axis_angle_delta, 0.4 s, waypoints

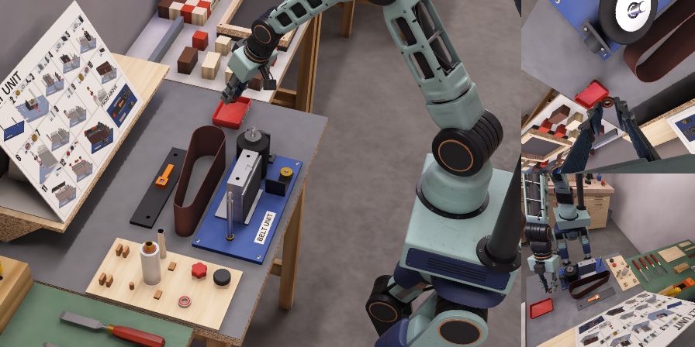R 587 -223 138, 37 -19 -91, 45 90 0, 27. Base. Camera 96 1234 1400, 19 -68 -71, -95 -30 3

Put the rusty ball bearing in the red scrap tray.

position: 2.2 -7.2 -4.3; rotation: 0.01 -0.03 1.00 17.6; gripper: 1.6
base: 0.0 0.0 0.0
